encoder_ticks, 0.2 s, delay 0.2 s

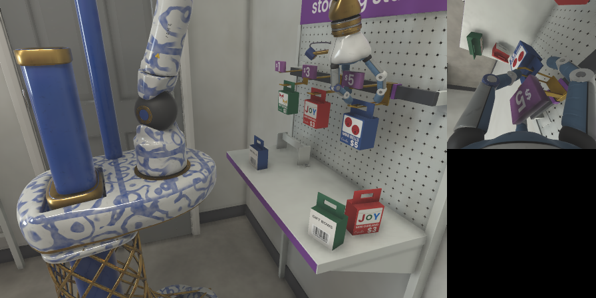R joints 48 13 15 92 4 61 -27, 481 -258 326, 28 -4 -96, 95 -14 28, 63, tips 0 -8 146, 47 28 147, -47 28 148. Torso joints 579. Base. Camera -79 -716 461, 39 84 -38, 90 -43 -2
2595,2190,2221,3094,2098,2745,1743,63,0,-8,146,47,28,147,-47,28,148,579,0,0,2048

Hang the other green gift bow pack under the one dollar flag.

2632,2110,2205,3192,2138,2734,1679,63,0,-8,146,48,28,147,-48,28,147,579,0,0,2048
